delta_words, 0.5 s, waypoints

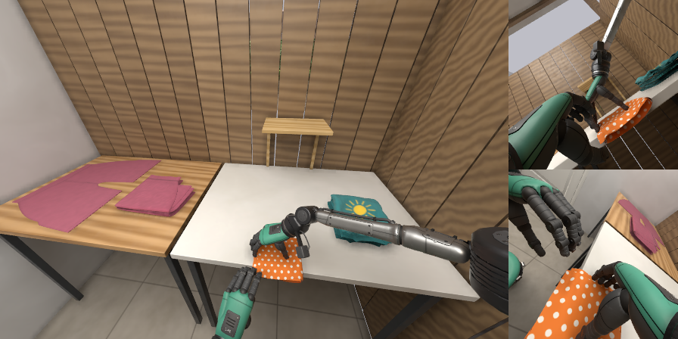R 44 555 347, 0 100 0, -98 0 18, 91, tips 10 -12 123, 21 95 126, 4 95 125, -13 95 121, -28 95 107. L -5 544 241, 33 54 78, -21 84 -49, 62, tips 15 -8 125, 21 -85 125, 4 -85 125, -13 -86 122, -28 -88 109. Base. Camera 1370, -1 52 86, 100 1 0

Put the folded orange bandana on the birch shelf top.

R right 1 down 3 near 2 ccw 1 tipright 1 close 10t500500500i500490500m500487500r500487500l498499500 L right 0 close 1t500500500i500500500m500500500r500500500l500500500 B500500500
